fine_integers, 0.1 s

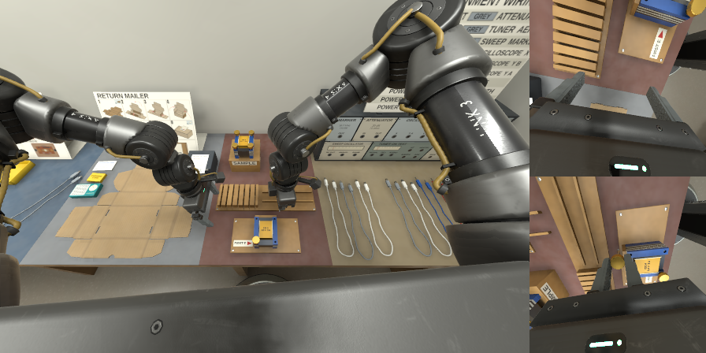R 395 -82 137, 0 0 -100, -100 -4 0, 24. L 404 152 123, -2 -21 -98, -100 8 0, 110. Base. Head -4 54. Camera 123 -5 670, 58 -5 -81, -8 -100 0
39456,-8167,13684,-22657,21730,-11,2374,40374,15152,12278,20231,-21870,2147,11000,0,0,0,-767,9439

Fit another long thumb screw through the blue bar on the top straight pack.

35274,-7070,13754,-27359,15361,-17,1273,40397,15116,12288,20235,-21875,2146,11000,1,0,1,-771,9437
